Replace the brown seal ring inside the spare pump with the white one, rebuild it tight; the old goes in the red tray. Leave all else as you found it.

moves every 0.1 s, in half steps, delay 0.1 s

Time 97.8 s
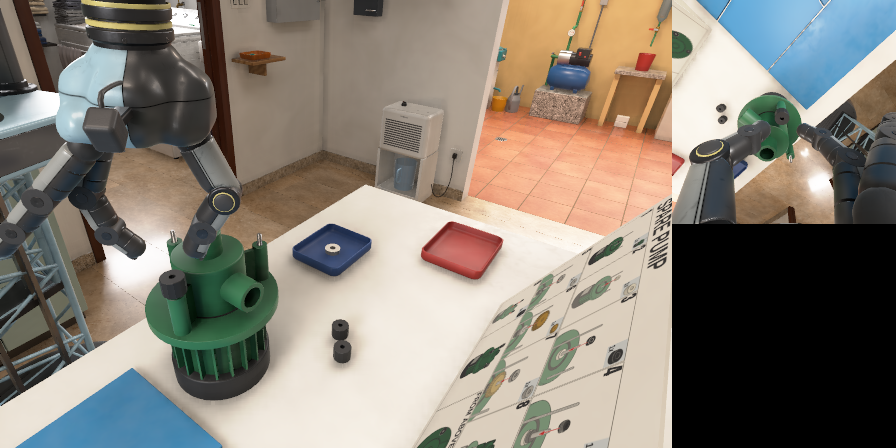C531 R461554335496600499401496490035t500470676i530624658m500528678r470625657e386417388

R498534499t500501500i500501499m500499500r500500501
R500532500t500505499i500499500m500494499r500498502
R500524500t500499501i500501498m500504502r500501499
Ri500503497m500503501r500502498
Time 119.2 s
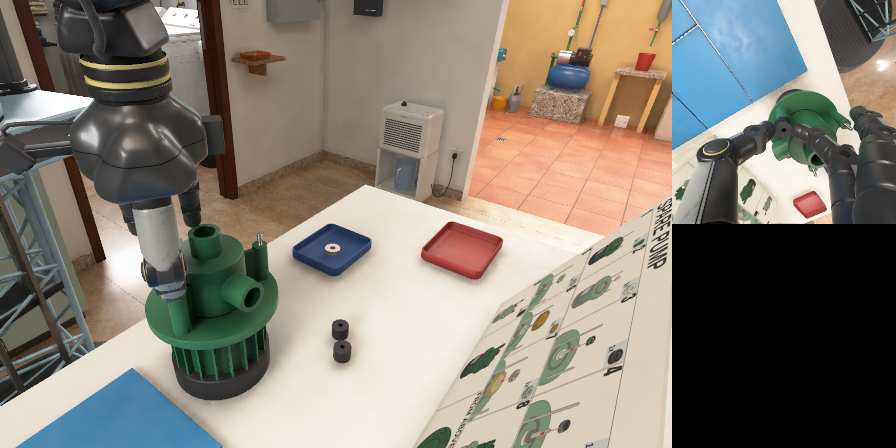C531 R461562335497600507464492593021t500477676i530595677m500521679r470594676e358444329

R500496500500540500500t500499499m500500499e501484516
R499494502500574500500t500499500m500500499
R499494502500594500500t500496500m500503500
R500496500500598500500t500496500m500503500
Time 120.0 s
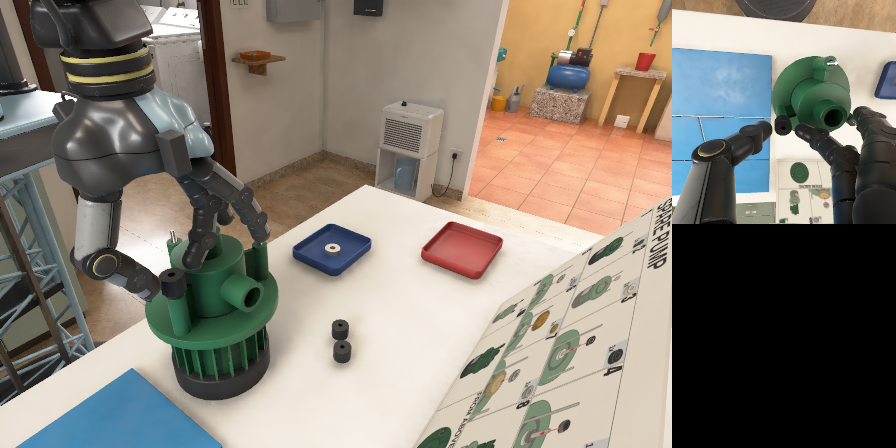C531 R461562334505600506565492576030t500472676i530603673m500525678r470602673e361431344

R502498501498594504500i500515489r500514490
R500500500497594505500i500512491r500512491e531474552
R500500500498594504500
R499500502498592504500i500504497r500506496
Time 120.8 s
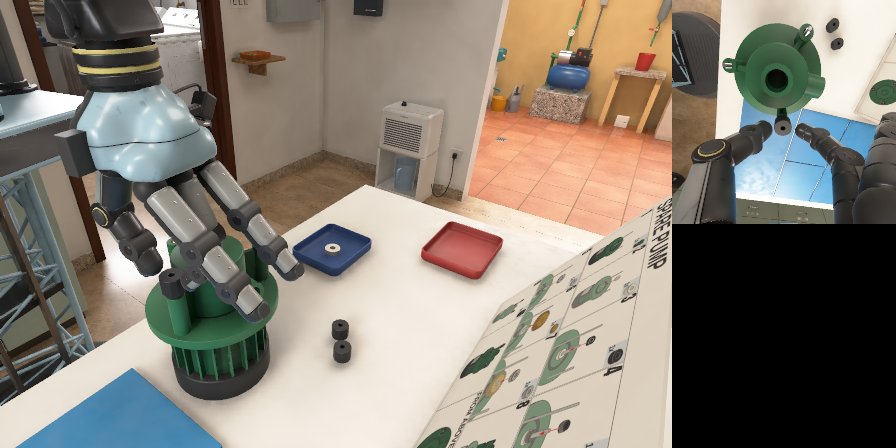C531 R461561335504600498587496451030t500472676i530623659m500526678r470623658e373421366

R500500500497594501500r500502498
R499500502499592502500
R500500500500592500500e519498525
R501500498498592499500
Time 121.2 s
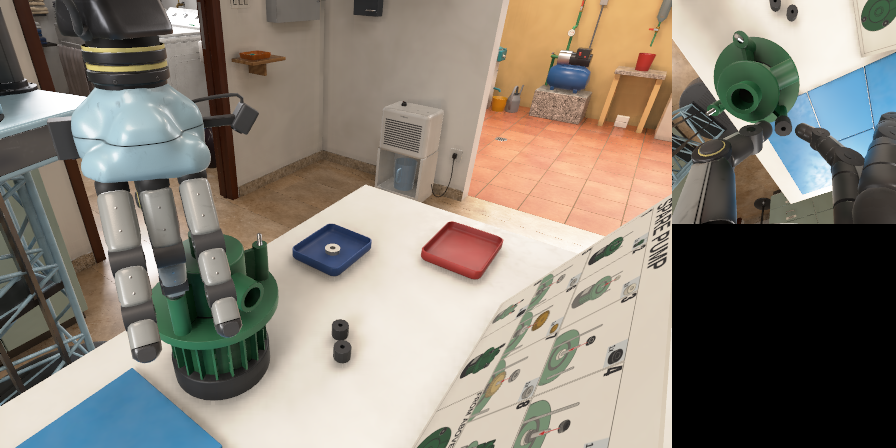C531 R461561335502600496537496407030t500472676i530623659m500526678r470623659e378419373

R500498500498592499500
R501498503500592500500
R500500500499594502500e521500516
R498502499499594502500
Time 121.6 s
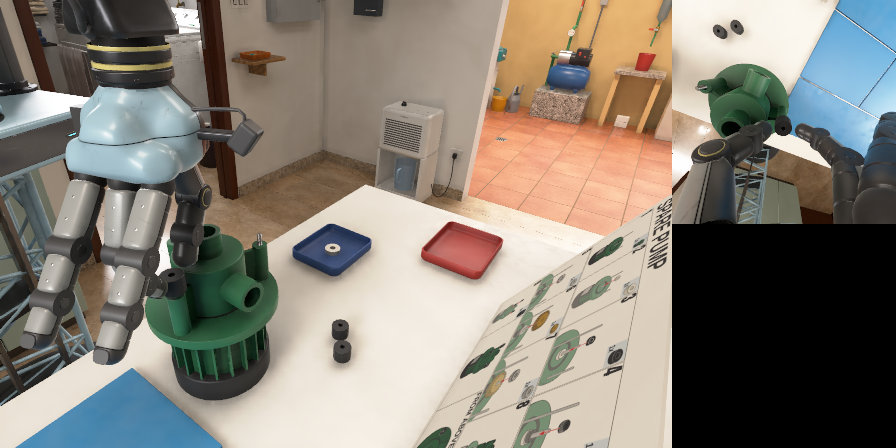C531 R461561334499600496470496405030t500472676i530623659m500526678r470623659e382418378

R500500500499592502500
R502498501498592499500
R500500500498592499500
R498506499500594500500
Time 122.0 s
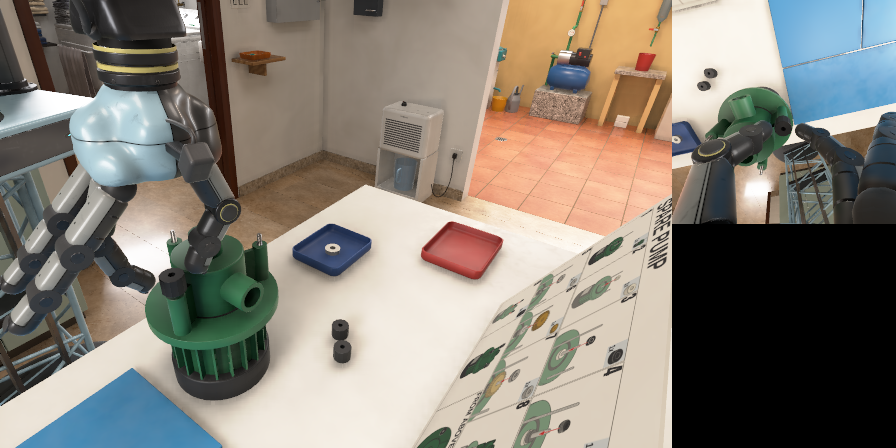C531 R461561334497600497417496445030t500472676i530623659m500526678r470623659e386419382

R500508500500588500500e518506508
R502506501499554502500
hold
R498500499500502500500
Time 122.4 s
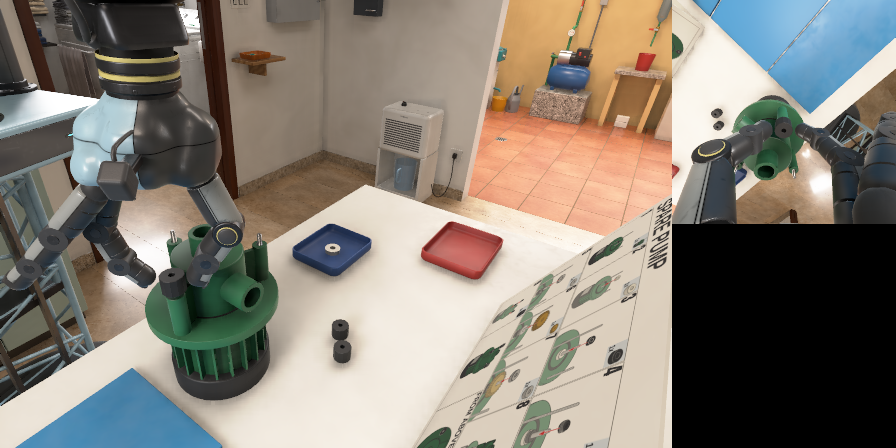C531 R461562335496600499400496492030t500472676i530623659m500526678r470623659e390419384

hold
hold
Rt500501500i500502498m500497499r500502498
Rt500504500m500494499
Rm500495500
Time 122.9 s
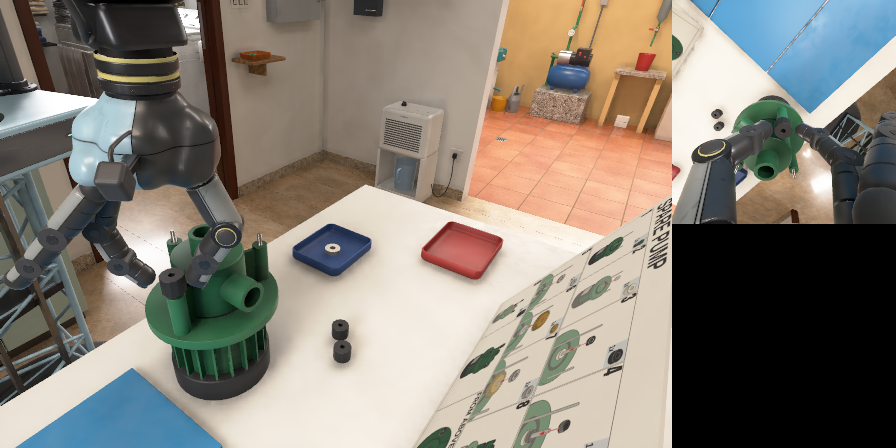C531 R461563334496600499400496492029t500472676i530622659m500524678r470622659e390419384

Rt500504500m500496500
Rt500499500m500500501
Rt500505498i500502498m500492497r500501499
Rt500510497i500498502m500484494r500498502
Rt500514495i500494505m500479491r500494505
R500500500500490500500i500492506r500492506
R499498502500456500500t500514495i500492506m500479491r500492506
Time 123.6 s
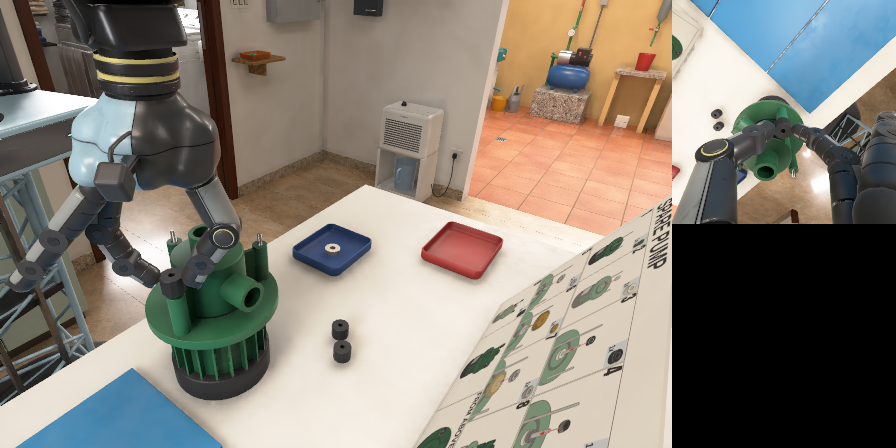C531 R461563334496600499400496492020t500476675i530619662m500519677r470619662e390419384

R499498502500422500500i500494504m500479492r500494504
R500498500500404500500i500498501r500498501
R500498500500402500500
R499498502500402500500e476498476
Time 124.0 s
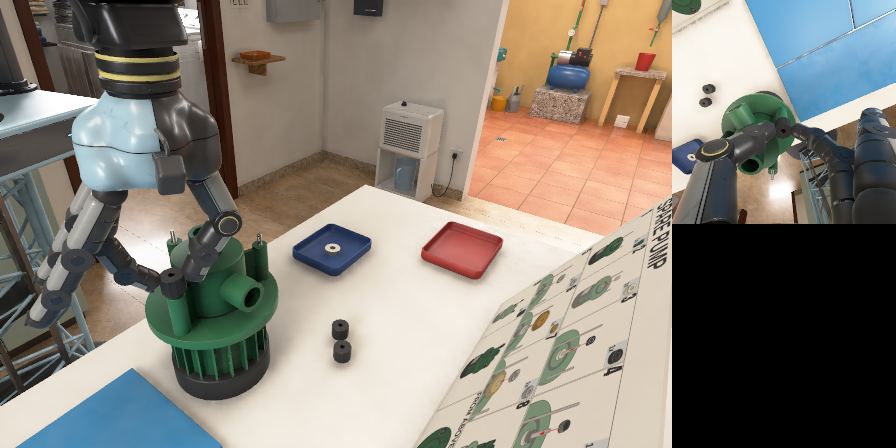C531 R461563334496600497415496448019t500476675i530606672m500519677r470606672e388419382

R499498502502404501500i500504498r500504498
R500500500502406501500
R500500500503408499500
R499498502501408498500
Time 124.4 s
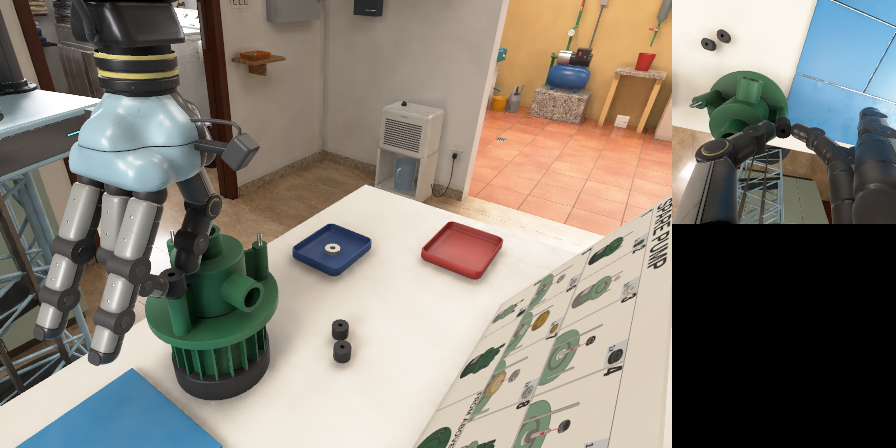C531 R461563334498600496469495405019t500477675i530606671m500519678r470606671e383419378

R498498499501406498500i500499500r500499500
R498500499500406500500e474504470
R498500499502408501500i500497501r500497502
R498498499502408501500i500495503r500495503
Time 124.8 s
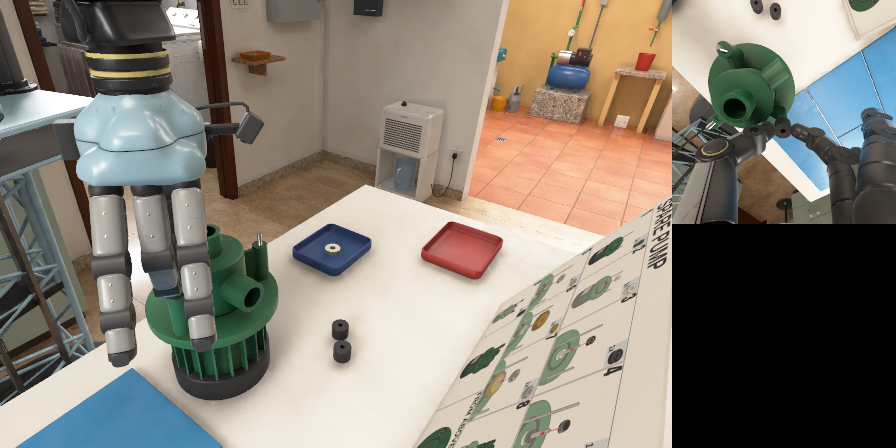C531 R461563335502600496536495407019t500477675i530606671m500519678r470606671e378419373

R500500500502408501500i500494503
R499500497500408500500i500494503r500498501
R499498497501408498500r500499500e470512460
R499498497501406498500i500496502r500499500
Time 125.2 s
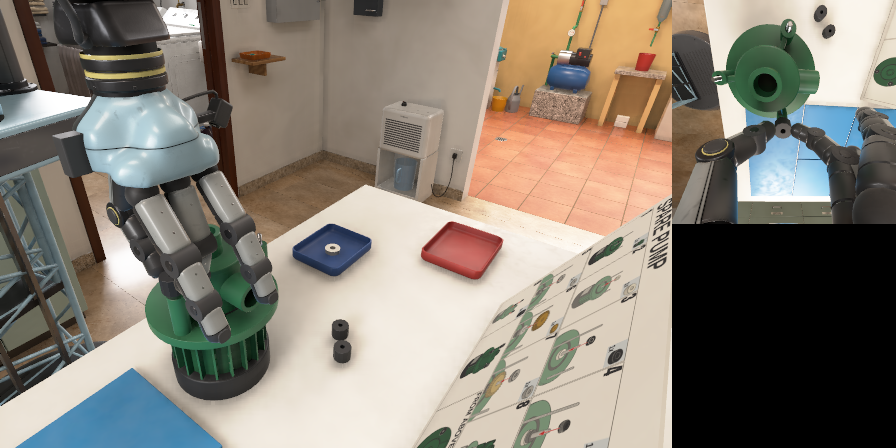C531 R461563335503600498586496449019t500477675i530600674m500519678r470602674e374420367

R499500497501406498500
R501500498501406498500i500497501r500496502
R499498497502408496500e466524445
R500498496502408496500
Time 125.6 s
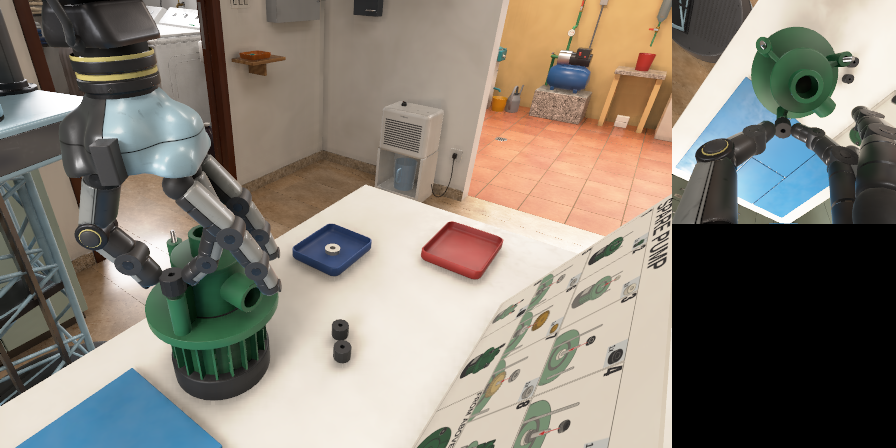C531 R461563335505600501599495515019t500477675i530596676m500519678r470600674e368424358

R501498498504404497500
R503498499503402499500
R503498499500402500500
R503496499500402500500e482542443
